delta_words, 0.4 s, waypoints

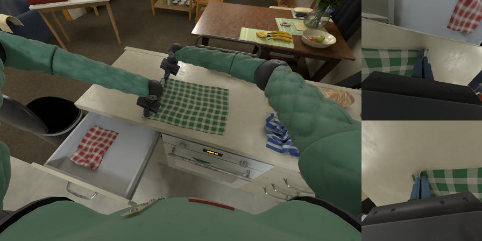R -99 650 799, -35 93 10, 89 36 -28, 3. L -192 649 499, -35 93 11, -89 -36 28, 3. Base. Head 0 55. Camera 1581, 0 82 57, 100 0 0

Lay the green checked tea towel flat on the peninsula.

R left 1 away 1 tipnear 5 tipright 15 close 1 L left 2 down 1 tipnear 5 tipright 15 open 1 B500500500
